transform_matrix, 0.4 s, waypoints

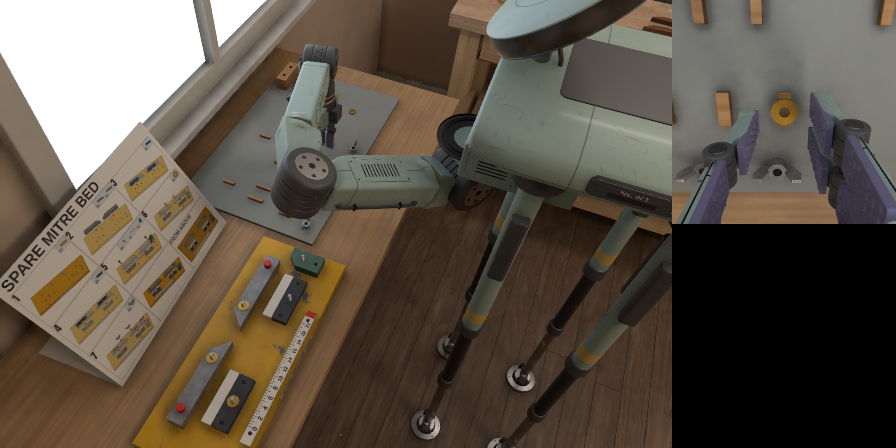R 582 -89 56, 0 0 -100, -1 -100 0, 36. Base. Camera 160 802 1007, 24 -57 -79, -92 -40 1
matrix: 1.000 -0.014 0.003 0.582 -0.014 -1.000 0.003 -0.089 0.003 -0.003 -1.000 0.056; gripper: 0.036
base: 0.000 0.000 0.000

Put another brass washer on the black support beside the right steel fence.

matrix: 1.000 -0.022 0.003 0.581 -0.022 -1.000 0.003 -0.090 0.002 -0.003 -1.000 0.032
